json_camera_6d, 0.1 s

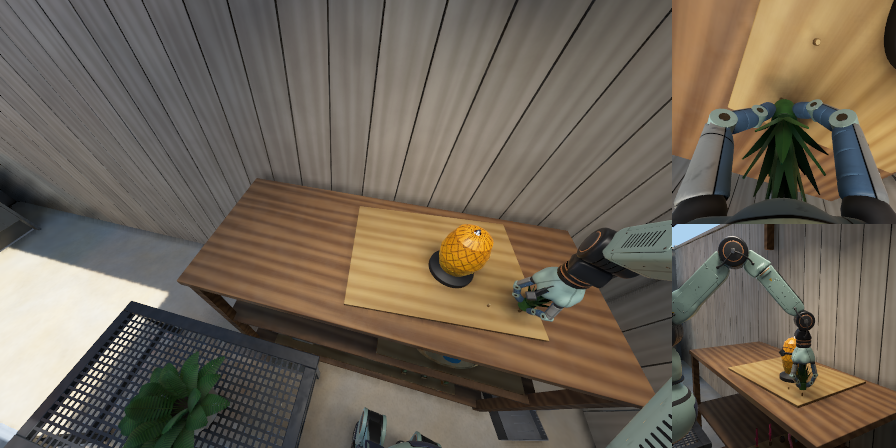R 531 218 616, 1 65 76, 21 -74 64, 23, tips 0 -19 145, 17 10 145, -17 10 145. Base. Camera 672, 0 -65 -76
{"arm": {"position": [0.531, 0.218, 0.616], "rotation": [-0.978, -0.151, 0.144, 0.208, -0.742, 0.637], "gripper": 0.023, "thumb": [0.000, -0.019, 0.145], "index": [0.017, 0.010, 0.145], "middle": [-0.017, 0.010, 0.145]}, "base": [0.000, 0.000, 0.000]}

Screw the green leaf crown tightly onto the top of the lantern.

{"arm": {"position": [0.522, 0.182, 0.587], "rotation": [-0.999, -0.031, 0.042, 0.050, -0.759, 0.650], "gripper": 0.009, "thumb": [0.000, 0.000, 0.135], "index": [-0.005, -0.002, 0.131], "middle": [0.005, -0.003, 0.131]}, "base": [0.000, 0.000, 0.000]}
